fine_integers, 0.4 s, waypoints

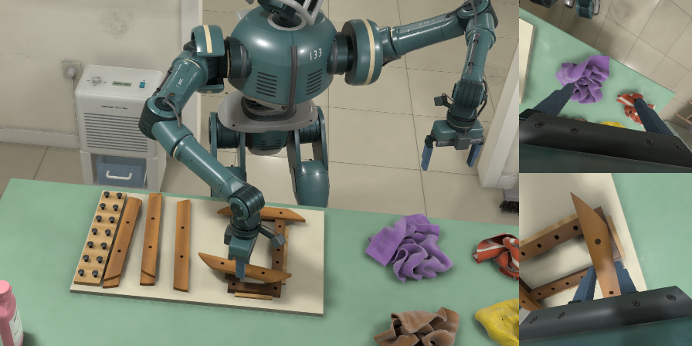R 572 -191 859, 0 1 -100, 91 -42 0, 34. L 438 338 1018, 0 0 -100, 0 100 0, 110. Base. Camera 1766 -457 2218, -73 18 -66, 18 98 6
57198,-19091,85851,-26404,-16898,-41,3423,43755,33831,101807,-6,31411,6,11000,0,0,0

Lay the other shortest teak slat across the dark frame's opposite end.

59590,-16293,84687,-24874,-19098,-47,2218,43749,33823,101804,-2,31414,-5,11000,0,-11,0
